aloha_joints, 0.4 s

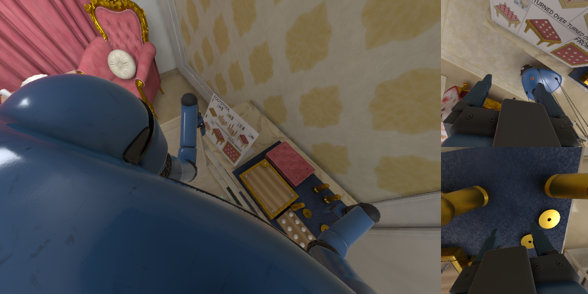R joints 28 16 66 0 -83 -10, 473 -428 61, -1 0 -100, -31 -95 0, 66. L joints 34 12 102 0 -114 -34, 428 448 230, 0 0 -100, 0 -100 0, 94. Torso joints 832. Base. Camera 84 37 945, 40 27 -87, 57 -82 0
[0.589, 0.214, 1.787, 0.000, -1.998, -0.587, 1.00, 0.494, 0.286, 1.151, -0.003, -1.441, -0.182, 0.70, 0.832, 0.000, 0.000, 0.000]

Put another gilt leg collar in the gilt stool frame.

[0.588, 0.213, 1.788, -0.001, -1.999, -0.586, 1.00, 0.572, 0.309, 1.132, -0.002, -1.445, 0.059, 0.70, 0.832, 0.000, 0.000, 0.000]
